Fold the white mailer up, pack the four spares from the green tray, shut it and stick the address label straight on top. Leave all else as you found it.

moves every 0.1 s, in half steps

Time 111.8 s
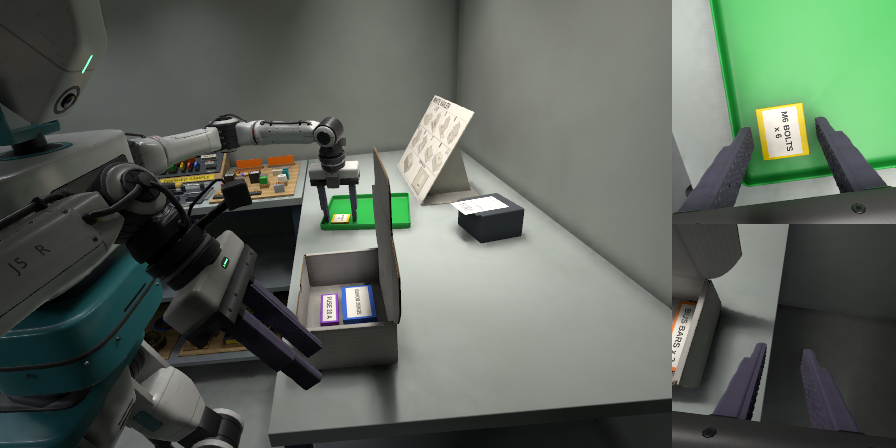C524 R492581335557582501502500400038e431532262 L498611504503598520599500485069e425545515

hold
L500500500500500500475
hold
hold
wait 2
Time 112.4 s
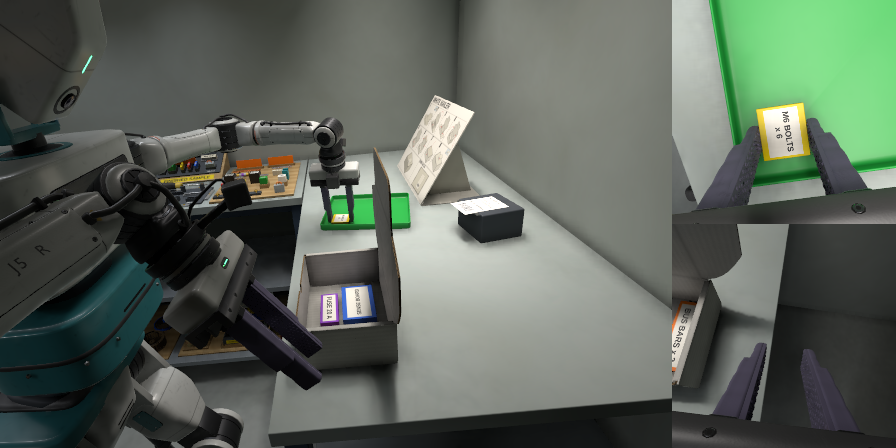C524 R492581335557582501502500400038e431532262 L498611504503598520599500485049e425545515

hold
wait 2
L500466500e500484502
L500432496e500476500
L503418474500510498500e506474496
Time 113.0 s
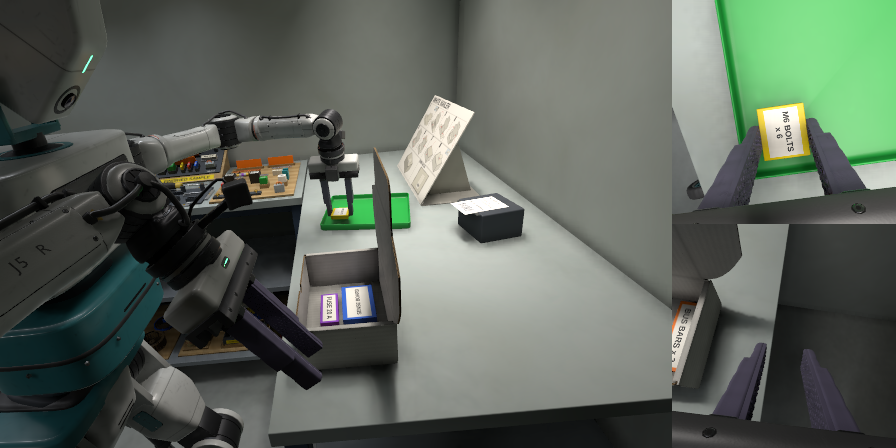C524 R492581335557582501502500400038e431532262 L498604504503598520599500485049e425542515

L503424446502524496500e508472494
L504446410502540496500
L503468382502554494500
L501480370500560494500
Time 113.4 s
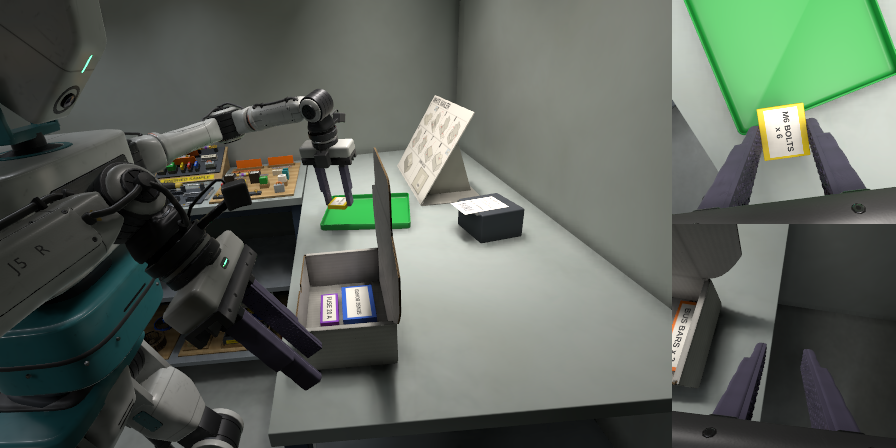C524 R492581335557582501502500400038e431532262 L499592486513597520590497457049e428538513

L497482366496562496500
L495482366496562498500
L497482366498562500500e545484463
L501482368500558502500
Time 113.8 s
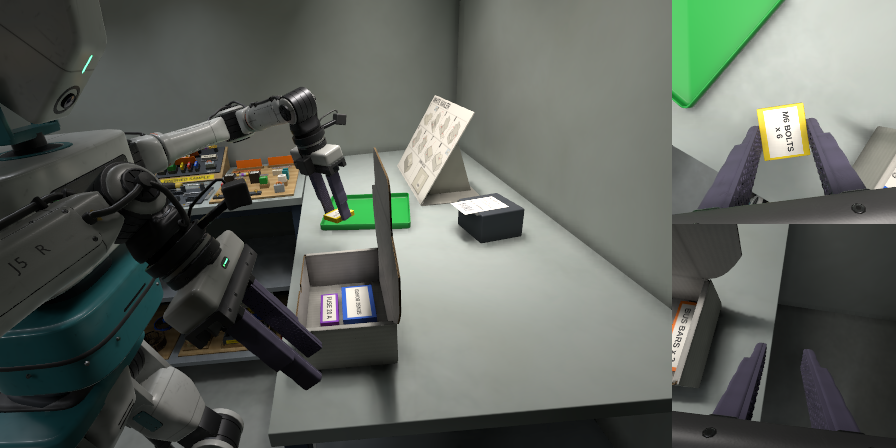C524 R492581335557582501502500400038e431532262 L498588456522597510561494421049e437536506

L503482368502554504500
L507486368502550504500
L511490370502546502500
L513492372504542502500e556482409
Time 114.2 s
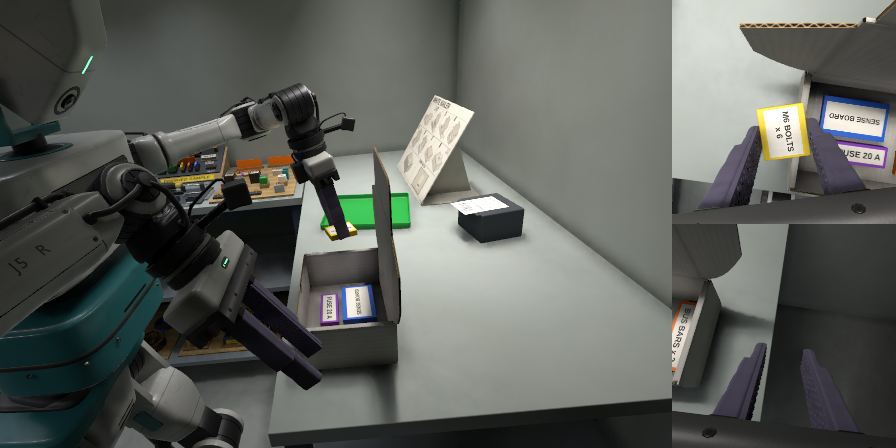C524 R492581335557582501502500400038e431532262 L500584427522598504526498403049e451533490

L515496378504536502500
L512500400502528502500
L510502428500520502500
L505500462498510500500
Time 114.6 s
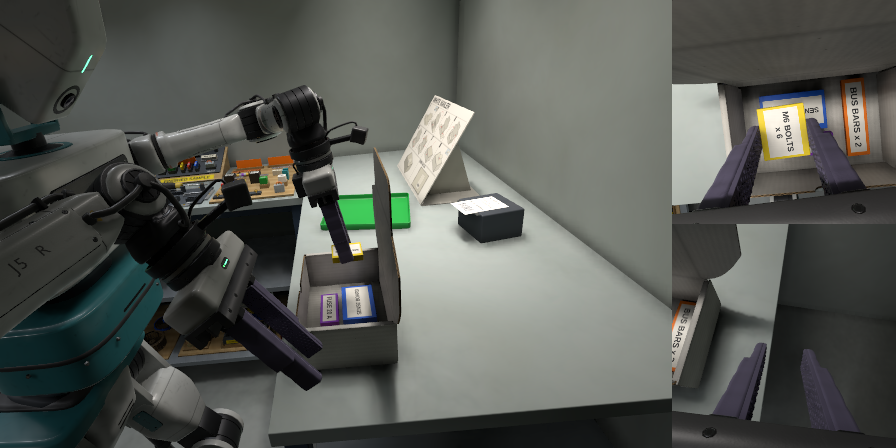C524 R492581335557582501502500400038e431532262 L502584405520598501504501400049e460531472

L500500488
L500500500
hold
hold
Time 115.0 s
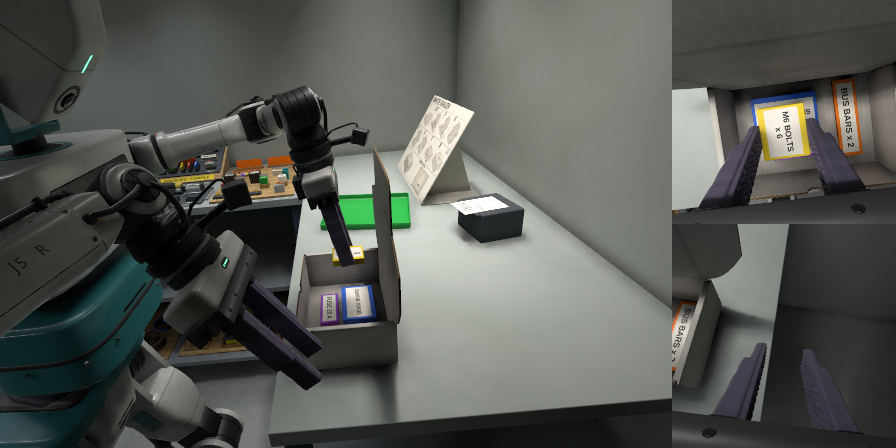C524 R492581335557582501502500400038e431532262 L503584403521598500503500400049e460531471

hold
L510524500
L520550500
L516564500
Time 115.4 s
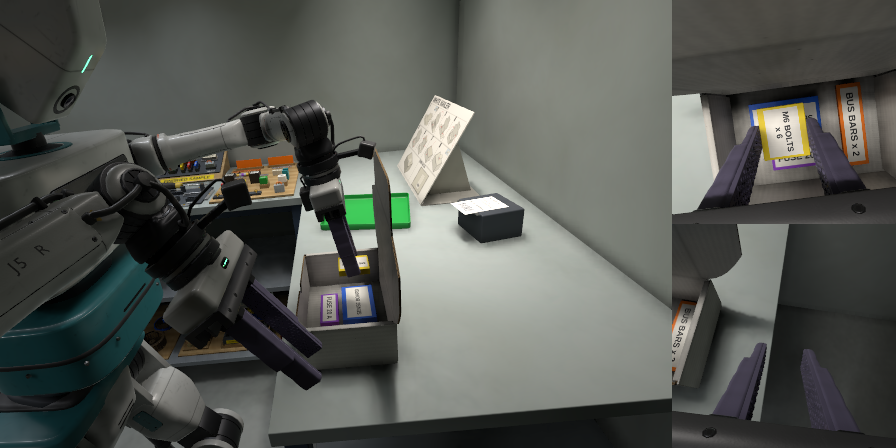C524 R492581335557582501502500400038e431532262 L505591403520598501503500400049e460534471

L506566500
L502566500e500528506
L500560500e500524504
L500546500e500522504
